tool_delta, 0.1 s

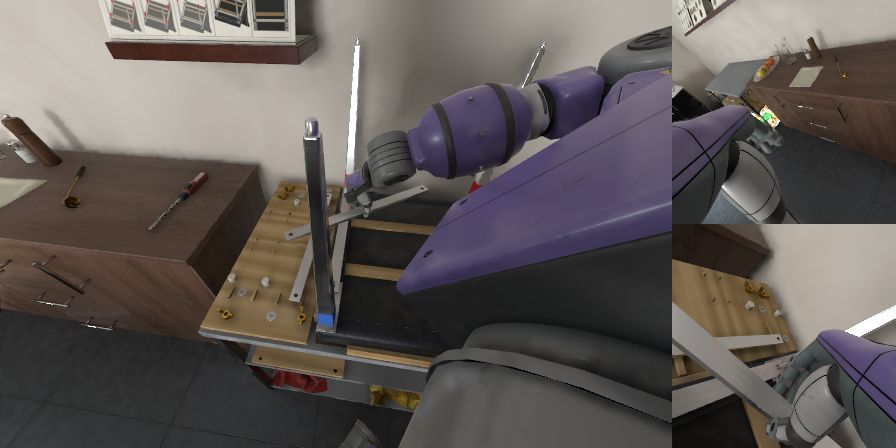R 65 377 434, 19 98 9, -45 0 89, 21, tips 15 26 124, 24 62 125, 6 62 125, -10 42 56. L -518 -58 -178, 0 100 0, 76 0 -64, 96, tips 15 12 123, 21 -106 124, 4 -106 125, -13 -107 122. Base. Head -50 45. Camera 522, 0 71 71, 100 0 0

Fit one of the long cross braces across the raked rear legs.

R433497516505501526485t502524493i498488496m499488495r500500500 L500500500 B500500500
